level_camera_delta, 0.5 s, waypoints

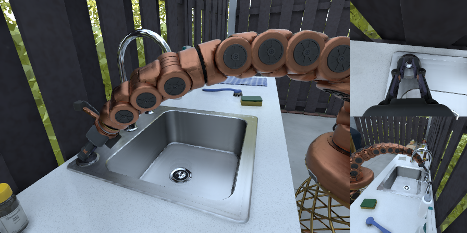R -281 321 484, -67 72 18, 26 0 97, 19. Camera 1261, -2 41 91, 100 5 0

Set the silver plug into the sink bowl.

R511464503500501500482
